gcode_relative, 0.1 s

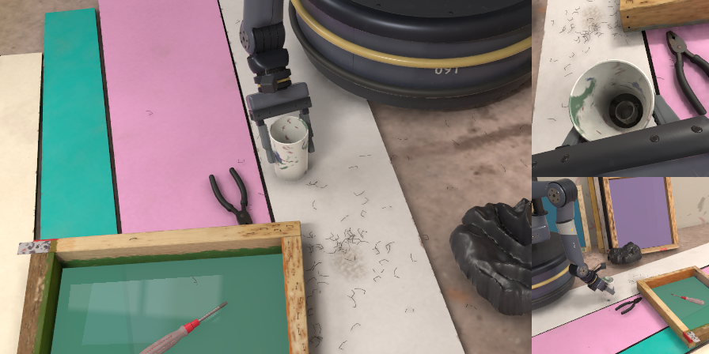R 300 398 66, -18 61 -77, 96 29 0, 67. Camera 269 1363 1116, 6 -65 -76, -100 0 -7

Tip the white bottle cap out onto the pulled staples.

G91 G1 X0.0 Y0.0 Z0.0 A0.0 B0.0 C0.0 S60.2
